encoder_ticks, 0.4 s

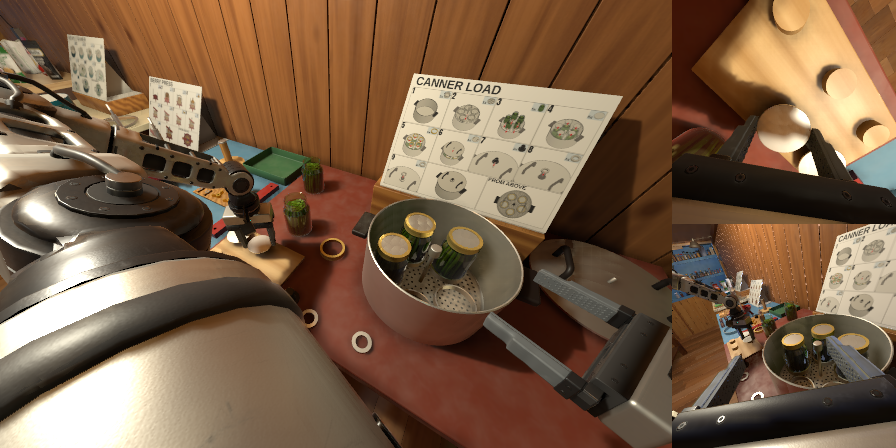R joints 49 55 -68 128 -73 19 -43, 358 5 253, 17 97 -18, 99 -17 0, 105. L joints 64 109 -103 112 84 -52 59, 203 515 39, 0 0 -100, -83 57 0, 66. Torso joints 422. Base. Head 49 45. Camera 94 61 518, 47 53 -70, 75 -66 0
2605,2675,1279,3503,1219,2263,1559,105,2780,3290,875,3317,3002,1455,2719,66,422,0,0,2048,2603,2556

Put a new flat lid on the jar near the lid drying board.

2599,2674,1280,3500,1222,2263,1550,105,2824,3335,958,3351,3040,1332,2771,61,425,0,0,2048,2602,2556
